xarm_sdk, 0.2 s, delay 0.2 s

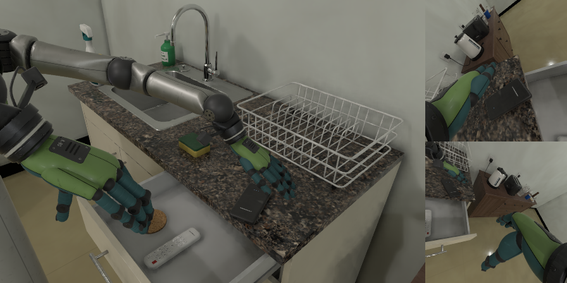R 536 -310 409, 0 0 -100, 100 9 0, 96, tips 15 -12 123, 21 106 124, 4 106 125, -13 107 122, -28 104 102. L 764 9 196, 0 -2 -100, -90 43 -1, 29, tips 55 -103 75, 27 -144 97, 4 -151 105, -18 -145 97, -40 -123 85. Camera 715 -627 738, -7 84 -53, 100 8 0
right.set_servo_cartesian([536.0, -309.8, 409.2, -180.0, 0.0, 95.1])
right.set_gripper_position(850)
right.move_thumb(14.9, -12.0, 123.1)
right.move_index(21.1, 105.6, 124.2)
right.move_middle(3.9, 106.3, 125.3)
right.move_ring(-12.5, 106.7, 121.6)
right.move_little(-28.1, 104.3, 102.2)
left.set_servo_cartesian([764.4, 9.2, 196.0, -179.4, -0.7, -115.4])
left.set_gripper_position(258)
left.move_thumb(55.4, -103.5, 74.7)
left.move_index(26.8, -143.7, 96.9)
left.move_middle(4.0, -151.4, 104.7)
left.move_ring(-17.8, -144.8, 97.5)
left.move_little(-40.3, -122.6, 85.0)

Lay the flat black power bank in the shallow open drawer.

right.set_servo_cartesian([535.9, -310.2, 409.0, -180.0, -0.1, 95.0])
left.set_servo_cartesian([764.3, 8.8, 195.9, -179.3, -0.6, -115.4])
left.set_gripper_position(451)
left.move_thumb(75.0, -55.9, 104.0)
left.move_index(25.3, -124.7, 113.9)
left.move_middle(5.6, -134.1, 117.2)
left.move_ring(-15.3, -97.8, 115.1)
left.move_little(-36.8, -99.6, 98.0)
